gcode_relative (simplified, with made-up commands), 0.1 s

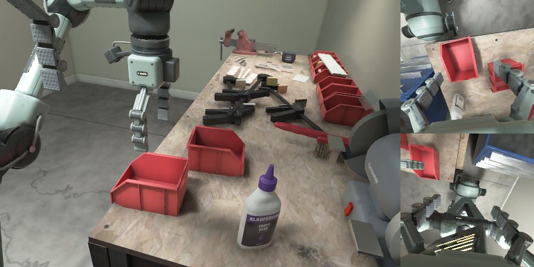R 331 39 1192, 0 0 -100, 0 -100 0, 116. L 375 284 1042, 0 1 -100, -6 100 1, 116. Camera 565 -151 1317, -18 85 -50, 97 25 6

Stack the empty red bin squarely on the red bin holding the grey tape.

T2 G91 G1 X1.5 Y-7.8 Z-13.1
